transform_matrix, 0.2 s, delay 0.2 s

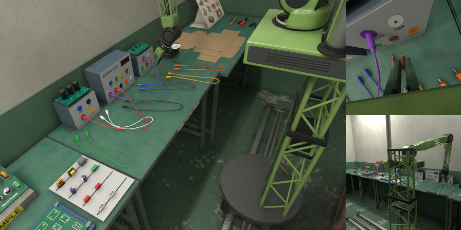R 807 -169 64, 50 7 -86, -7 -99 -12, 12. Base. Camera 37 951 790, 39 -65 -65, -88 -48 -5
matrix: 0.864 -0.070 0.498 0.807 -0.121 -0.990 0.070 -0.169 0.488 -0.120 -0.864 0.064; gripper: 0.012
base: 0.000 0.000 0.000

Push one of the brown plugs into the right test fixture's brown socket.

matrix: 0.868 -0.006 0.497 0.806 -0.104 -0.980 0.168 -0.169 0.486 -0.197 -0.851 0.101; gripper: 0.000
